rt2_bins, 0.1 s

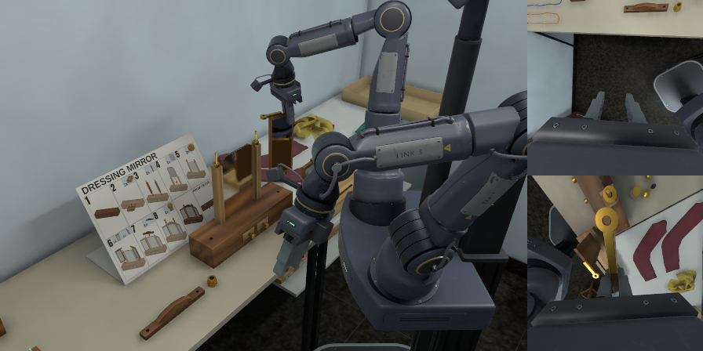R 304 -372 334, -16 -8 -98, 46 -89 0, 10. L 347 321 376, 32 13 -94, -58 -76 -30, 38. Base. Camera 398 975 983, -1 -84 -54, -100 1 0

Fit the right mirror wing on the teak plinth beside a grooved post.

0 133 130 121 128 128 126 255 128 128 128 128 128 128 166 128 128 128
